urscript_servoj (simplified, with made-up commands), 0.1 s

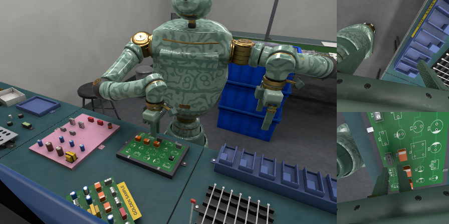R joints 71 24 -65 109 122 -141 54, 439 -81 54, 1 0 -100, 97 -22 1, 19. L joints 97 69 -72 122 145 -130 12, 405 311 171, -1 0 -100, 100 0 -1, 110. Torso joints 284. Base. Camera 1070 101 574, -82 -17 -54, -21 98 2
right: servoj([1.2383, 0.4104, -1.1336, 1.9086, 2.1375, -2.4581, 0.9364])
right: rq_move(211)
left: servoj([1.6892, 1.1972, -1.2649, 2.1353, 2.5239, -2.2664, 0.2047])
left: rq_move(0)
set_torso([0.284])
set_base([0.000, 0.000, 0.0000])

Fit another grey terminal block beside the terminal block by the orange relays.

right: servoj([1.2317, 0.5311, -1.0859, 1.9597, 2.1855, -2.4662, 0.8766])
left: servoj([1.6872, 1.1967, -1.2650, 2.1355, 2.5212, -2.2652, 0.2043])
set_base([0.000, 0.000, -0.0001])
